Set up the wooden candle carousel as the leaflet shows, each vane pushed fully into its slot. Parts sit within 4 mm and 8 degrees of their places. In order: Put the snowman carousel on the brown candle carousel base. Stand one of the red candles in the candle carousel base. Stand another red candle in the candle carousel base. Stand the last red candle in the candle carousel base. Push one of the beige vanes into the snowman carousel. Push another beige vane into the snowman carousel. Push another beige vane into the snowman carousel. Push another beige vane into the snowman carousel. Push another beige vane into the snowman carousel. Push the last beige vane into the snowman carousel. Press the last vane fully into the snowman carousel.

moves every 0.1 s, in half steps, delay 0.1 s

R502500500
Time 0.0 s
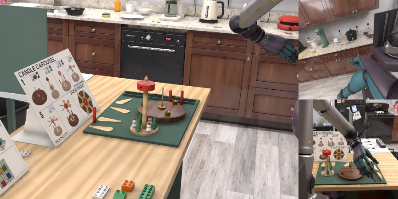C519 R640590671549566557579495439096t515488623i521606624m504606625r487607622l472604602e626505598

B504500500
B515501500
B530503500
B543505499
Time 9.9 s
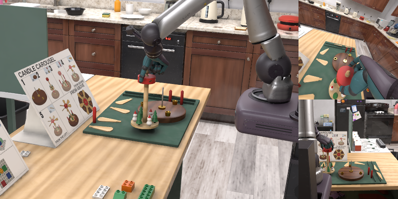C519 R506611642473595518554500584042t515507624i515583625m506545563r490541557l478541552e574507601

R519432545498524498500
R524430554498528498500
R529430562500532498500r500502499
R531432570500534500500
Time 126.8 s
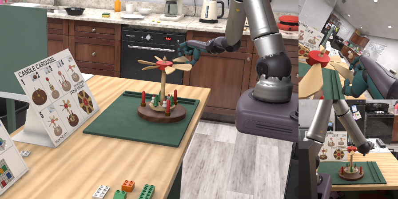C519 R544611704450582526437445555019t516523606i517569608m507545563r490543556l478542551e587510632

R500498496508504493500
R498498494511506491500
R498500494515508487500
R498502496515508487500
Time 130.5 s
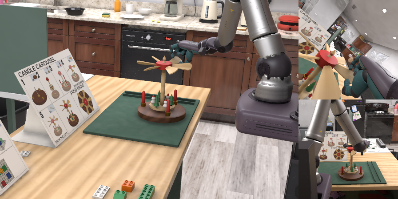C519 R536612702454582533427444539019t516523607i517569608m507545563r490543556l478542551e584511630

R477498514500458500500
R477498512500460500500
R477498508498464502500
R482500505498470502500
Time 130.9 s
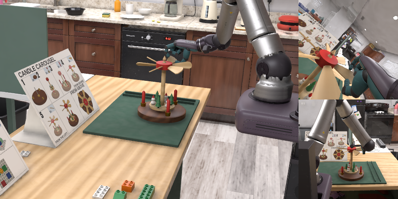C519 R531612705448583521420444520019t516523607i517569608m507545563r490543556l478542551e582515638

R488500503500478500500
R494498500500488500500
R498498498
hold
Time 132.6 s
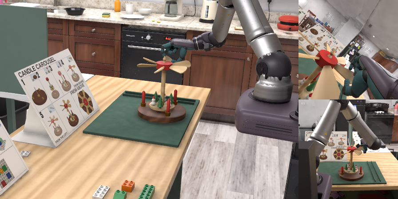C519 R527612706445583510417444505019t516523607i517569608m507545563r490543556l478542551e581520644

R502496498t499495501i499504500
R510486497t499492500i499508499m500499503r500499502l500499501
R518474497t499495500m500499506r500500504l501497503
R530454494504500494500t501498499i500504499r500498506l501498505
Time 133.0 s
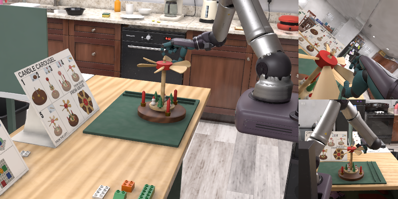C519 R528611706445583510417444505028t515517607i516575608m507544564r490543557l478541551e581520643

R538438493509502487500m500500506r500499503
R546418496512502477500m500500506r500497504l500500502
R552406500514504473500i500499500r500498503l500500502
R554402504512504473500r500499503
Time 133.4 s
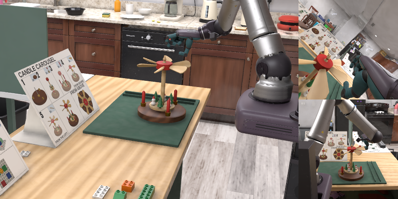C519 R535600705452587515413451503029t516517607i516577607m507543572r490540563l479539556e585513635

R553406506510506477500r500500502
R549420506507506483500l500500502
R541434509503504488500r500500502
R533454508
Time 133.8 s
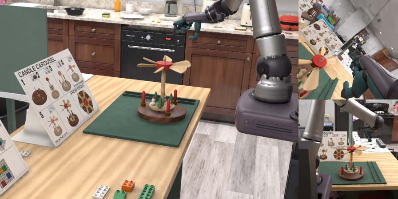C519 R544584707464591521407463504028t516517607i516576607m507544574r490540565l478539558e591506622

R523468506500502496500l501500501
R514482503
R508490501502500498500
hold
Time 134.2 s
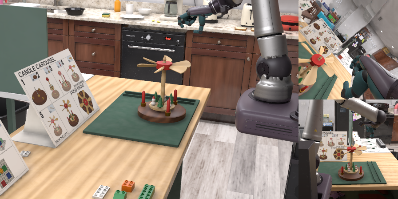C519 R548579708467592522406465505028t516517607i516576607m507544574r490540567l479539559e594504619

hold
hold
R502486498
R498474498498498502500
R488480497496494502500
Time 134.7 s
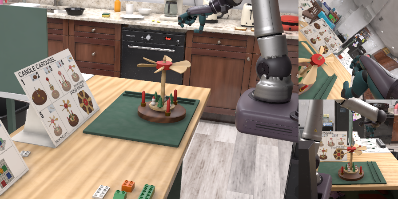C519 R548578708467592522406466504028t516517607i516576607m507544574r490540567l479539559e594504619

R474502496494490502500
R462538499488490505500
R456566503483492509500
R456592505473494514500
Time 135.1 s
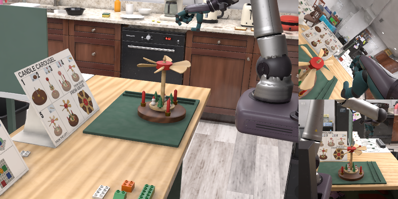C519 R544578707465592517407464501028t516517607i516576607m507544574r490540567l479539559e592505622

R458602505467496519500e455554592
R464602503463498521500
R468592502463498521500
R474572498469500516500
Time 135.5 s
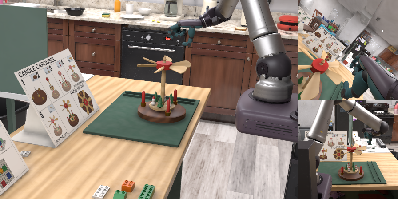C519 R536595708456590499410456506028t516517607i516576607m507544574r490540567l479539559e585514637

R478552496479500512500
R483534493
R487522493
R494512496
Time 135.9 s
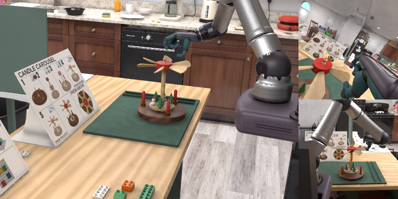C519 R531606707449585486414450512028t516517607i516576607m507544574r490540567l479539559e582521647

R498506496
hold
hold
hold
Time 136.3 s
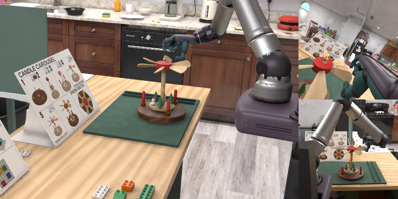C519 R530608707449585486414450512028t516517607i516576607m507544574r490540567l479539559e582522647

R496506496
R490514495
R485522493
R487520493
R494512494
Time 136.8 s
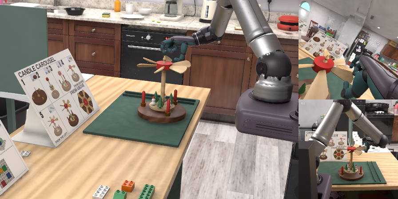C519 R529610707449585486414450512028t516517607i516576607m507544574r490540567l479539559e581523648

hold
hold
hold
Rt500505500i500495500
hold
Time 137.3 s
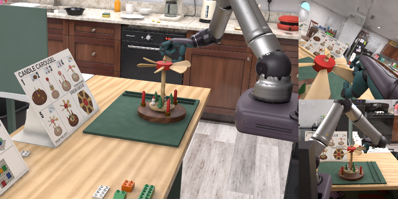C519 R527612706449585486414450512028t516517607i516576607m507544574r490540567l479539559e580524648

Ri501495500
Rt501503500i501495500
Ri501495500
Rt501500500i500498500
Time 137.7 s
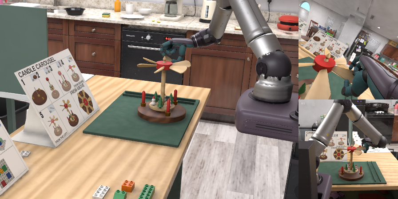C519 R528612706449585486414450512020t516522607i517570608m507544574r490540567l479539559e580524648

Rt500501499i500497499r500501499
Rt500506498i501494497m500500497r500500497l500500498
Rt500509497i502491496
Rm500500497r500500497l501500497
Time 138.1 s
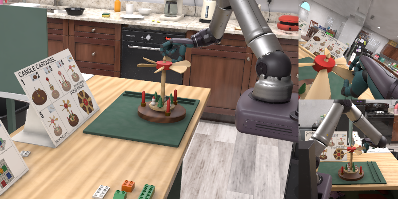C519 R528612706449585486414450512020t517521607i517569608m507544572r490540565l479539558e580524648

Rt500511496i502488495m500500497r500500497l501501497
Rm500500497r500500497
R502498498m500500497r500500497l500500498
Rm500500497r500500497l500500498
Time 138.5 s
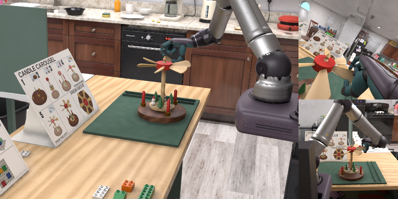C519 R527612706449585486414450512020t517522607i518570608m507544568r490540561l479540555e580524648

hold
Rm500500497r500501497l500501498
R504498498
hold
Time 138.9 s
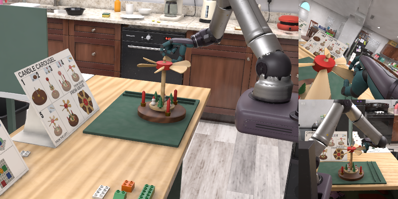C519 R528611706449585486414450512020t517522607i518570608m507544565r491541558l479540552e580524648

R506498498m500501498r499501499l500501499
R506496498
R506496498
R506498496500502500500r500501499l500501499
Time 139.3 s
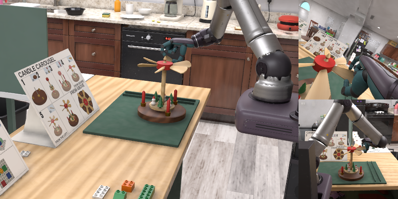C519 R528611706449585486414450512021t517522607i518570608m507545563r490541557l478541552e580523648

hold
R504498496500502500500
R502498496500502500500
R502498496
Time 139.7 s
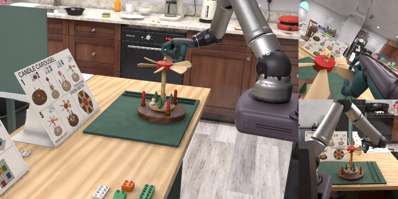C519 R529611706449585486414450514021t517522607i518570608m507545563r490542556l478542551e581523648

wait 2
Rt500506498i501494498
Rt500499500i500499500
R502498500t500498500i500502500
R504496500t499495500i499505500
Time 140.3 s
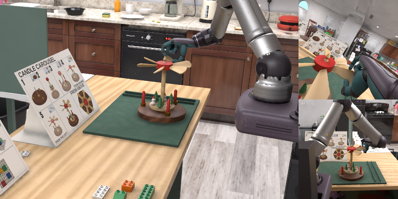C519 R529611706449585487414450514021t517522607i518570608m507545563r490542556l478542551e581523648

R510486501t499495500i499508500m500499503r500499502l500499501
R518472503502500500500t499497500m500499506r500497503l501497503
R528456504508502493500r500499506l500498504
R538444505515504485500m500500506l501498506
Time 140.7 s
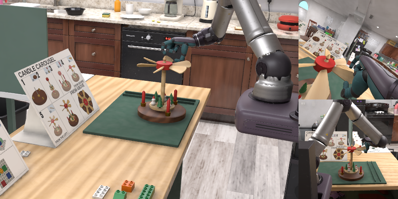C519 R530609706449585487414450514029t516516607i517576608m507544565r490541558l478541552e582522647

R553432506524506474500m500500506r500500504
R563426505530506470500r500500502l501500504
R567432505530506472500r500500502l500500502e520452422
R560444503526504478500r500500502
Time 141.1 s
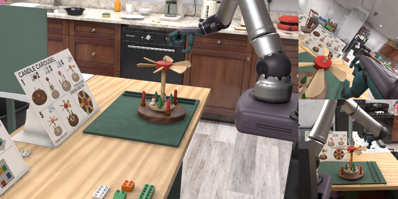C519 R538599708460592499409460511029t516516607i517577608m507543573r490540563l479539558e585514637

R548464502517504487500r500500502l500500501
R536476501512502495500r500500502
R522488500
hold
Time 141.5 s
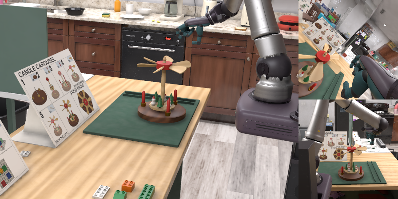C519 R548591709469594512406468509029t516516607i517577608m507544574r490540565l479539559e588509628

hold
hold
hold
hold
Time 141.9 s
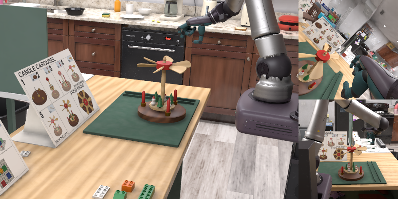C519 R549591709469594513406468509029t516516607i517577608m507544574r490540566l479539560e589508628

hold
hold
hold
hold
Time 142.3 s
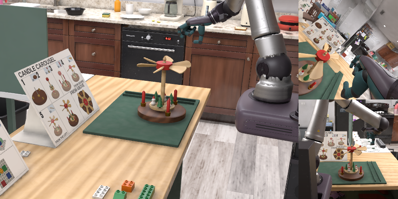C519 R549591709469594512406468509029t516516607i517577608m507544574r490540566l479539560e589508628

hold
hold
hold
hold
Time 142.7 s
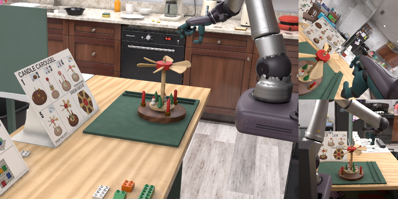C519 R549591709469594512406468509029t516516607i517577608m507544574r490540566l479539560e589508628

done
